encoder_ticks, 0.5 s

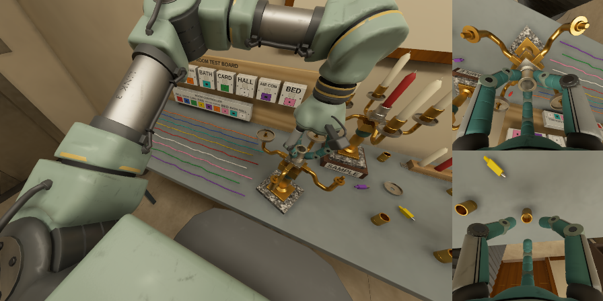R joints 111 77 -107 107 -121 111 -61, 410 -460 92, 1 0 -100, -59 -81 0, 45, tips 0 -31 146, 26 15 147, -27 15 147. L joints 118 11 -96 99 -95 104 -166, 416 -23 212, 0 0 -100, -77 64 0, 22, tips 0 19 145, 17 -10 145, -17 -10 145. Torso joints 324. Base. Camera 97 32 498, 61 30 -73, 44 -90 0
3315,2924,825,3264,667,3316,1352,45,0,-31,146,26,15,147,-27,15,147,3393,2169,957,3172,964,3226,158,22,0,19,145,17,-10,145,-17,-10,145,324,0,0,2048

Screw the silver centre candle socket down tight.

3314,2924,825,3264,667,3315,1352,45,0,-31,146,27,15,147,-27,16,147,3396,2169,957,3168,965,3229,153,29,0,23,145,20,-11,145,-20,-11,145,324,0,0,2048
